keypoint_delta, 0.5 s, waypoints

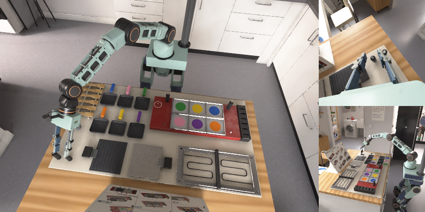R -395 780 302, -24 76 -60, -92 0 38, 42. Base. Camera 892, 3 82 57, 100 -4 0

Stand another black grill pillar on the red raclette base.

R503558498500500500500500500 B500500500
